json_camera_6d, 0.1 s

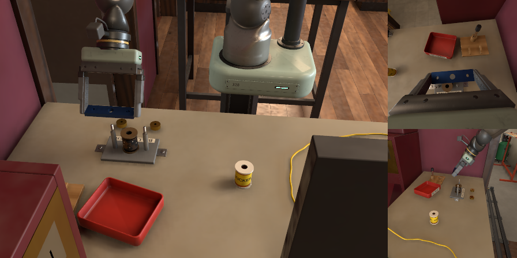R -169 -39 786, -5 99 11, -100 -6 7, 99. Camera 601, 1 -78 -63
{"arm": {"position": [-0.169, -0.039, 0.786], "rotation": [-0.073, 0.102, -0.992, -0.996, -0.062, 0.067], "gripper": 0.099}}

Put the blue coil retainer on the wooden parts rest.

{"arm": {"position": [-0.205, -0.011, 0.765], "rotation": [-0.073, 0.100, -0.992, -0.996, -0.062, 0.067], "gripper": 0.089}}
